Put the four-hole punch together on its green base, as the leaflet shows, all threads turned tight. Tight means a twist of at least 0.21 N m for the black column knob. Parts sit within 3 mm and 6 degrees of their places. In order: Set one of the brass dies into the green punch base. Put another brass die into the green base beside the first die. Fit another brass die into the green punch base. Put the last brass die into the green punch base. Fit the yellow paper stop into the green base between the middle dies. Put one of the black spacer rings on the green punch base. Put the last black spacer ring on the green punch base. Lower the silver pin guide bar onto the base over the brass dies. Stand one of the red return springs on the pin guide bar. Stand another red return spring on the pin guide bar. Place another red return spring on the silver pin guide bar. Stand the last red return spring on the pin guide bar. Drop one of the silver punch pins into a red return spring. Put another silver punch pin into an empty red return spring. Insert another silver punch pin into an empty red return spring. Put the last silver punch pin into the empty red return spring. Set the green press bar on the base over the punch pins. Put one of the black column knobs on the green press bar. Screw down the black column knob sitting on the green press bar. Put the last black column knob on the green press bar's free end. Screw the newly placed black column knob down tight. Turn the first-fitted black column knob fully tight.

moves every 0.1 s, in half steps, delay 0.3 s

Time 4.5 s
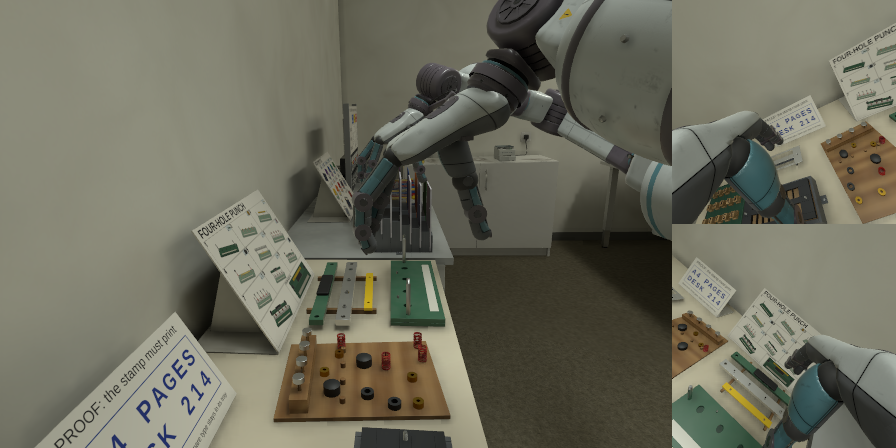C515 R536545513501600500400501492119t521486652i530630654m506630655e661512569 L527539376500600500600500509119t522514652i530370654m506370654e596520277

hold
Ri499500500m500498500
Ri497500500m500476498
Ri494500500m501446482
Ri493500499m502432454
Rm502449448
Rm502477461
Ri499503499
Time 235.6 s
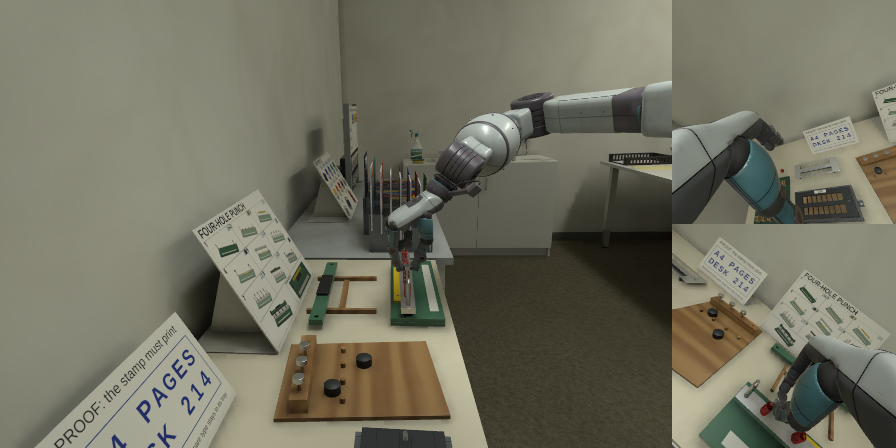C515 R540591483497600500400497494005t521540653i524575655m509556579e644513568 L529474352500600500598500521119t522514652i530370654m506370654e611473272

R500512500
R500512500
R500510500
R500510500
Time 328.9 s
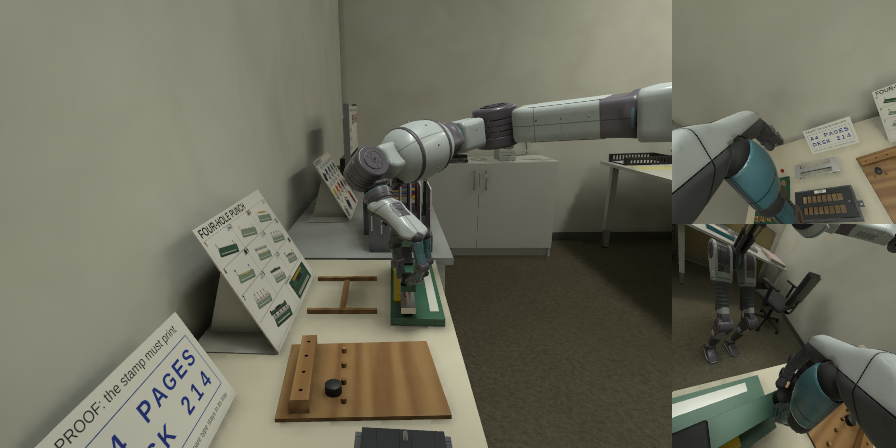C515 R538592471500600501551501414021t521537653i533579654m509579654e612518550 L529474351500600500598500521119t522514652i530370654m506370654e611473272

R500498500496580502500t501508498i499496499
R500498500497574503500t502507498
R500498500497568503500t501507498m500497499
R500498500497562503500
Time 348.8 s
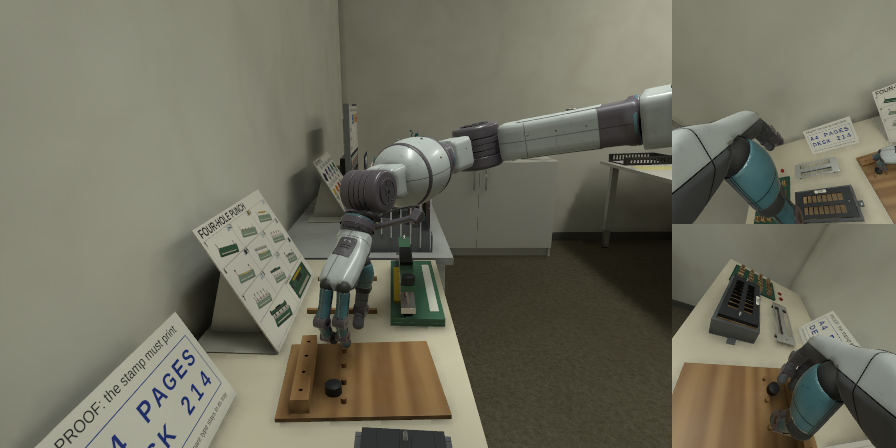C515 R503596419500600501447501415042t521527653i534589654m509589654e590529525 L529474352500600499598500521119t522514652i530370654m506370654e611473272

R487530482500486500500e484512468
R493518493
hold
hold
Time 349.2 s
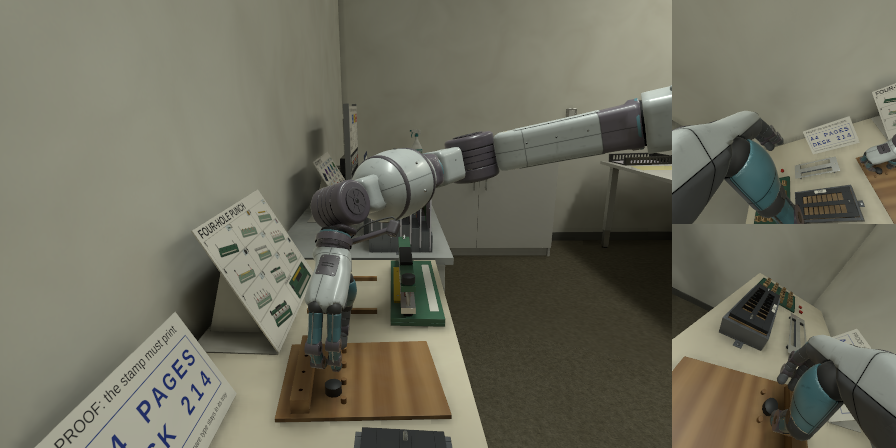C515 R497601410500600500469500405042t521527653i534589654m509589654e583534513 L529474351500600499598500521119t522514652i530370654m506370654e611473272

hold
R499518499
R499536499
R497546500
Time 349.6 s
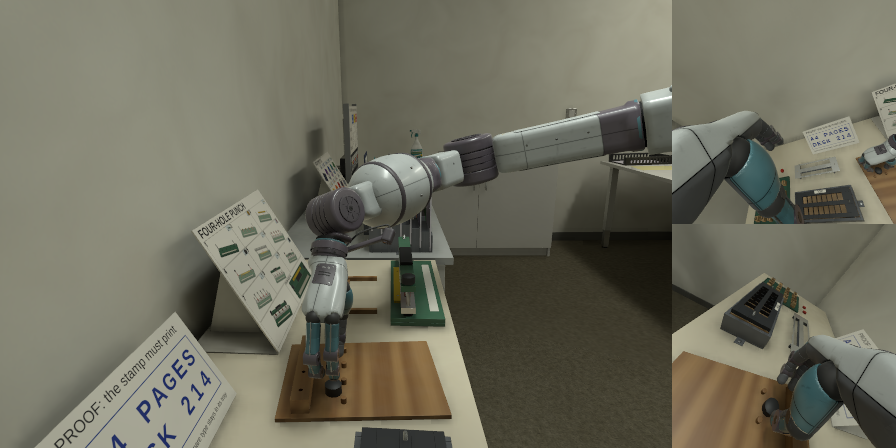C515 R496603409500600500471500404042t521527653i534589654m509589654e582535511 L529474352500600500598500521119t522514652i530370654m506370654e611473272

R497542500
R500534500
R500524500
R499512501
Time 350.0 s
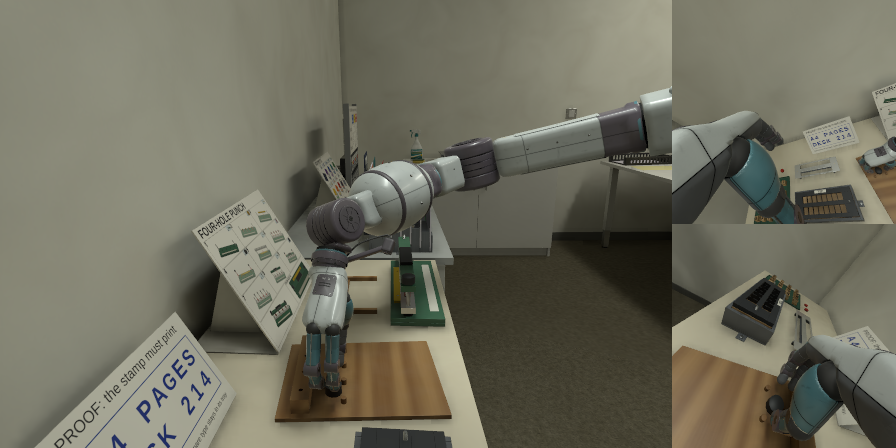C515 R496609409500600500471500404042t521527653i534589654m509589654e582538510 L529474351500600500598500521119t522514652i530370654m506370654e611473272

hold
hold
Rt501503500i500497500m500497500
Rt501505500i500495500m500496500
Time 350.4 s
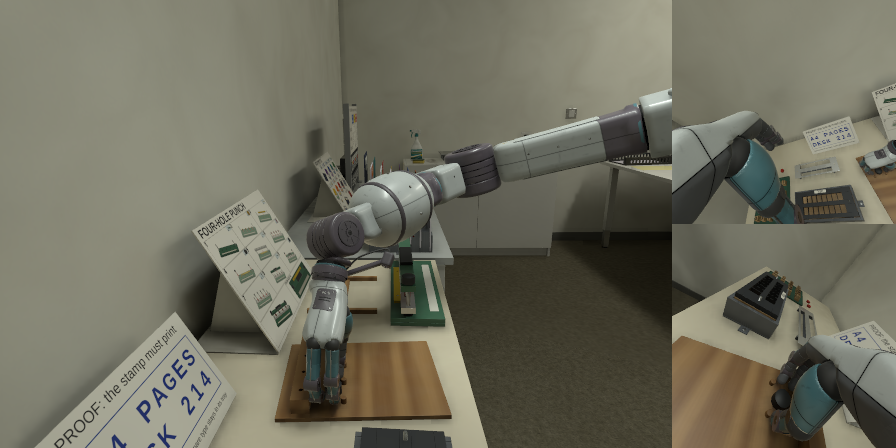C515 R496615409500600500471500404042t521527653i534589654m509589654e583541508 L529474352500600500598500521119t522514652i530370654m506370654e611473272

hold
Ri500495500m500496500
Rt500504500i500495500m500496500
Rm500496500
Rt501504500i500495500m500496500
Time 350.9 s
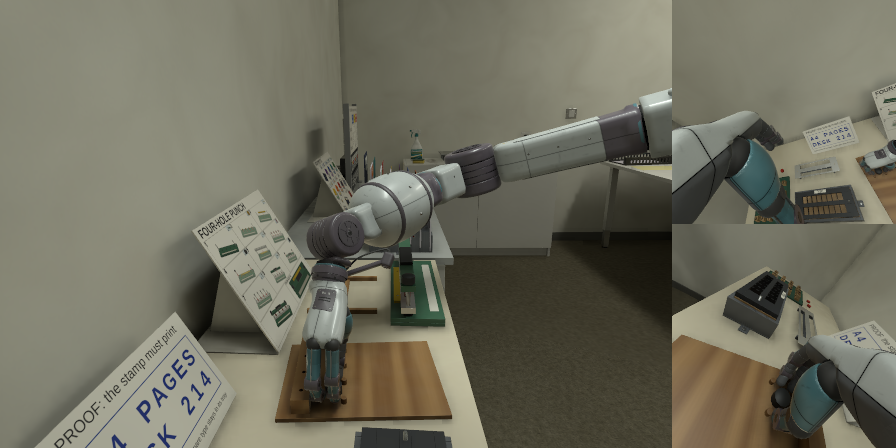C515 R496615409500600500471500404034t521530653i534585654m509586654e583541508 L529474352500600500598500521119t522514652i530370654m506370654e611473272

Rt501504500i500495500m500496500
Rt501504500i500495500m500496500
Rt501499500i500501500m500496500
Rm500496501
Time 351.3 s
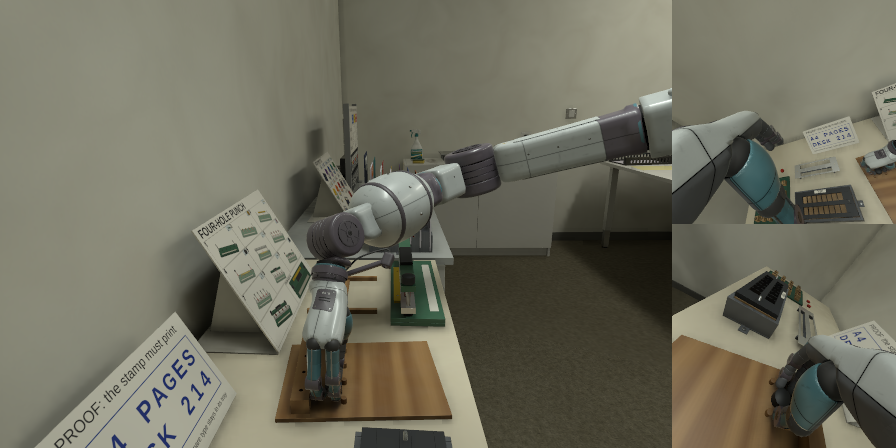C515 R496615409500600500471500404026t521533653i534579655m509581654e583541508 L529474352500600500598500521119t522514652i530370654m506370654e611473272

Rm500496501
Rt501502500i500498500m500501500
Rt501506499i500496499m500500498
Rt501510498i499495499m500498498
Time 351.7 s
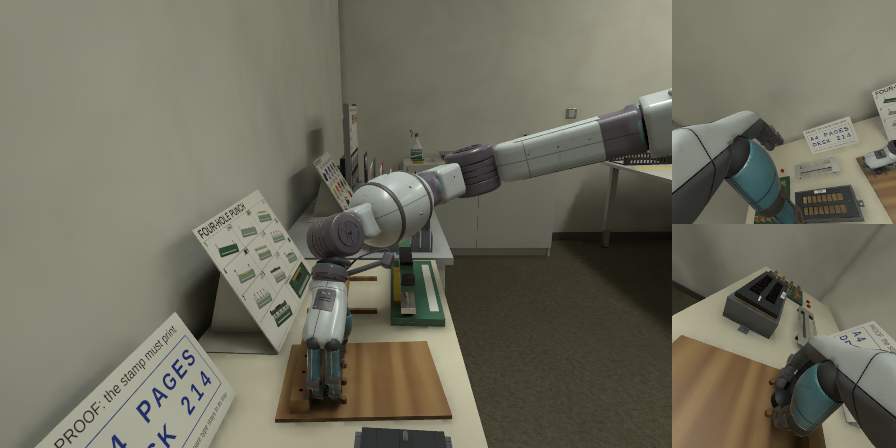C515 R496615409500600500471500404025t521533653i534579655m509576655e583541508 L529474352500600500598500521119t522514652i530370654m506370654e611473272

Rt501511498i499495499
Rt501506499i499497499m500498500
hold
Ri499496499
